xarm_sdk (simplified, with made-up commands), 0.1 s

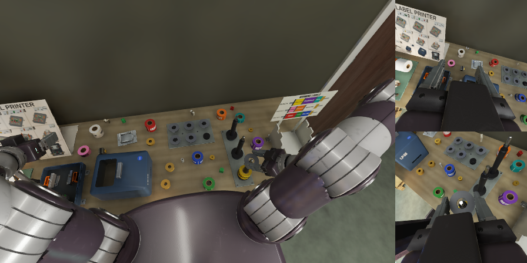R 281 -277 197, 52 52 -68, 71 -71 0, 57. L 385 431 377, 79 8 -61, 9 -100 0, 72. Base. Camera 9 -11 900, 53 -9 -85, -16 -99 0
right.set_servo_cartesian([281.3, -277.0, 197.0, -179.8, -46.8, 44.7])
right.set_gripper_position(518)
left.set_servo_cartesian([384.7, 431.2, 376.9, -179.6, -52.2, 5.0])
left.set_gripper_position(651)
base.move(0.0, 0.0, 0.0)

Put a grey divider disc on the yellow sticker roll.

right.set_servo_cartesian([280.3, -279.6, 181.0, -180.4, -48.7, 45.0])
right.set_gripper_position(473)
left.set_servo_cartesian([384.8, 430.4, 377.1, -179.6, -52.3, 5.1])
